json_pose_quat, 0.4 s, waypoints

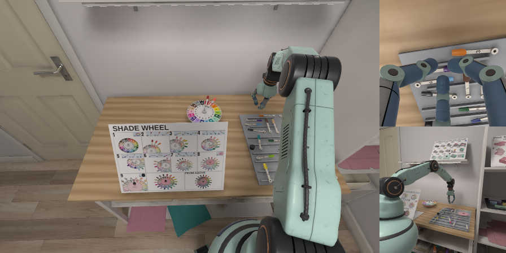R 553 -380 91, 6 -4 -100, -82 -56 -3, 16, tips 0 -16 147, 14 8 146, -14 8 147. Base. Camera 41 185 741, 59 -20 -78, -33 -95 0
{"arm": {"position": [0.553, -0.380, 0.091], "rotation": [0.003, 0.884, -0.466, 0.033], "gripper": 0.016, "thumb": [0.000, -0.016, 0.147], "index": [0.014, 0.008, 0.146], "middle": [-0.014, 0.008, 0.147]}, "base": [0.000, 0.000, 0.000]}

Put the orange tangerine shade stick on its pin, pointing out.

{"arm": {"position": [0.524, -0.432, 0.069], "rotation": [-0.015, 0.654, -0.756, 0.035], "index": [0.014, 0.008, 0.147], "middle": [-0.014, 0.009, 0.147]}, "base": [-0.001, -0.001, 0.000]}
